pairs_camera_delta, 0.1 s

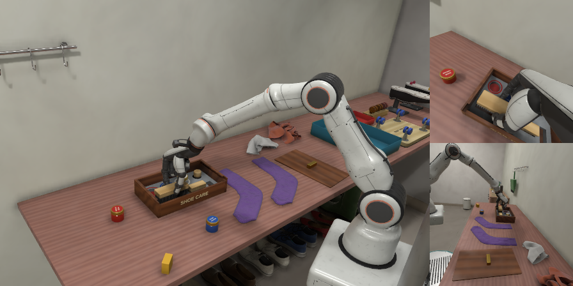R -161 166 1419, -13 97 21, -64 -25 73, 21, tips 21 38 176, 21 97 178, 9 64 89, -14 61 79, -31 59 72. Camera 871, 7 -89 -45

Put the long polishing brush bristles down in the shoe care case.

position x=+0 y=+9 z=+4 rotation rx=-0.2 ry=-0.6 rz=+0.1 grip=-15 thumb thumb_x=+1 thumb_y=+21 thumb_z=-6 index index_x=+4 index_y=-22 index_z=-6 middle middle_x=+0 middle_y=+0 middle_z=+0 ring ring_x=+0 ring_y=+0 ring_z=+0 little little_x=+1 little_y=+0 little_z=+0
